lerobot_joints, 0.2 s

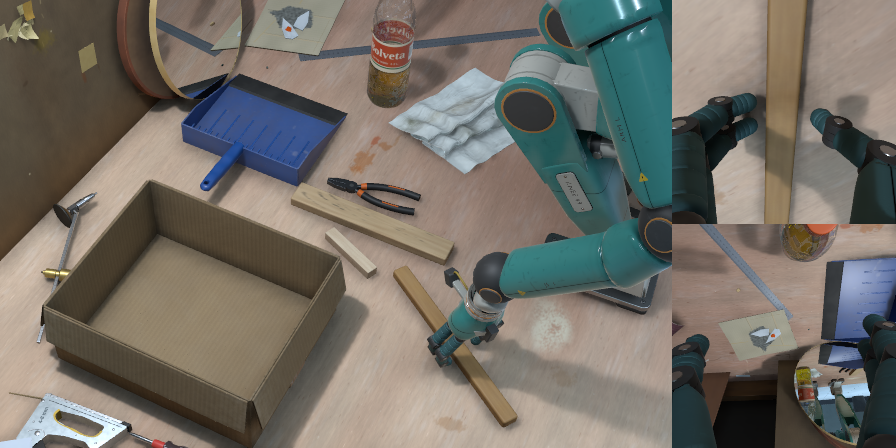R joints 87 51 -35 97 59 -103 -39, 609 -182 349, 0 0 -100, 0 100 0, 126, tips 0 -75 146, 12 74 147, -12 74 147. L joints -2 26 -2 96 31 -36 53, 163 351 27, 14 -10 -98, -57 -82 0, 45, tips 0 32 145, 12 -31 146, -12 -31 146. Torso joints 8. Camera -2 1287 1407, 25 -59 -77, -90 -44 4
{"right_j1.pos": 87.4, "right_j2.pos": 51.4, "right_j3.pos": -34.8, "right_j4.pos": 97.4, "right_j5.pos": 59.2, "right_j6.pos": -103.1, "right_j7.pos": -39.2, "right_grip.pos": 100, "right_thumb_x.pos": 0.0, "right_thumb_y.pos": -74.9, "right_thumb_z.pos": 145.6, "right_index_x.pos": 11.5, "right_index_y.pos": 73.6, "right_index_z.pos": 146.7, "right_middle_x.pos": -11.5, "right_middle_y.pos": 73.6, "right_middle_z.pos": 146.7, "left_j1.pos": -2.2, "left_j2.pos": 25.6, "left_j3.pos": -1.9, "left_j4.pos": 95.7, "left_j5.pos": 30.5, "left_j6.pos": -36.3, "left_j7.pos": 53.3, "left_grip.pos": 36, "left_thumb_x.pos": 0.0, "left_thumb_y.pos": 31.6, "left_thumb_z.pos": 145.0, "left_index_x.pos": 11.5, "left_index_y.pos": -30.7, "left_index_z.pos": 146.2, "left_middle_x.pos": -11.5, "left_middle_y.pos": -30.7, "left_middle_z.pos": 146.2, "t1.pos": 8.2}

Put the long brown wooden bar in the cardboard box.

{"right_j1.pos": 87.4, "right_j2.pos": 51.4, "right_j3.pos": -34.8, "right_j4.pos": 97.4, "right_j5.pos": 59.2, "right_j6.pos": -103.1, "right_j7.pos": -39.2, "right_grip.pos": 100, "right_thumb_x.pos": 0.0, "right_thumb_y.pos": -74.9, "right_thumb_z.pos": 145.6, "right_index_x.pos": 11.5, "right_index_y.pos": 73.6, "right_index_z.pos": 146.8, "right_middle_x.pos": -11.5, "right_middle_y.pos": 73.6, "right_middle_z.pos": 146.8, "left_j1.pos": -1.9, "left_j2.pos": 25.4, "left_j3.pos": -2.0, "left_j4.pos": 95.2, "left_j5.pos": 30.4, "left_j6.pos": -36.2, "left_j7.pos": 53.2, "left_grip.pos": 38, "left_thumb_x.pos": 0.0, "left_thumb_y.pos": 33.1, "left_thumb_z.pos": 144.9, "left_index_x.pos": 11.5, "left_index_y.pos": -31.8, "left_index_z.pos": 146.3, "left_middle_x.pos": -11.5, "left_middle_y.pos": -31.8, "left_middle_z.pos": 146.3, "t1.pos": 8.2}
